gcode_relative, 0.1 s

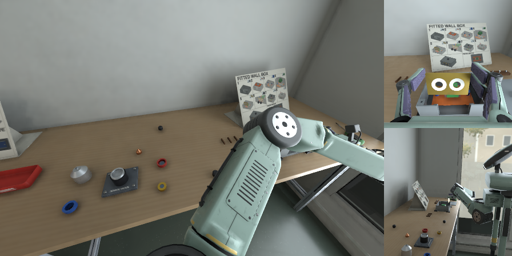R 540 -587 148, 99 0 -13, 0 -100 -4, 96. Base. Head -16 37. Camera 240 -23 491, 77 -21 -61, -27 -96 0

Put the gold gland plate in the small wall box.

G91 G1 X-2.9 Y-3.0 Z-5.6 A-0.6 B-1.8 C-0.1 S92.1
